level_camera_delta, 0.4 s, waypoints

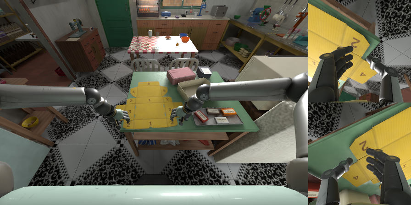R 161 622 395, -21 96 21, -93 -26 27, 33, tips 0 -26 145, 23 25 146, 0 25 146, -23 25 146. L -215 621 373, 17 96 23, -89 25 -38, 33, tips 0 26 145, 23 -24 146, 0 -24 147, -23 -25 146. Base. Head 0 49. Camera 660, 0 75 66, 100 0 0

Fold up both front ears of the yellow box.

R497505500500500500501t500500500i500500500m500500500r500500500 L501502501500500500501t500500500i500501500m500499500r500500500 B500500500 E500500
